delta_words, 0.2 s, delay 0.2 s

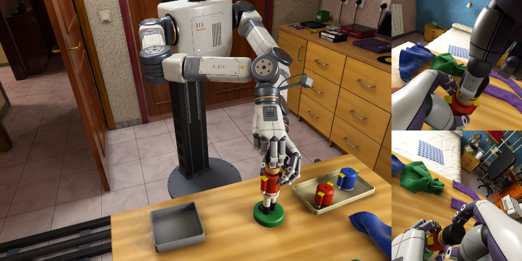R 169 472 608, 0 100 0, -6 0 -100, 44, tips 15 17 124, 24 76 125, 6 76 125, -10 40 65, -22 39 59. L 176 544 612, -54 62 -57, -72 0 69, 41, tips 16 -17 124, 25 -73 126, 6 -73 125, -10 -43 56, -22 -42 51. Base. Camera 697, -4 53 85, 100 7 0

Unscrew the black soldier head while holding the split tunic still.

R right 0 cw 42 close 7t499501500i500496500m500496500r500500500l500500500 L right 1 down 3 tipaway 0 close 15t501471493i497515497m500513496r500500500l500500500 B500500500
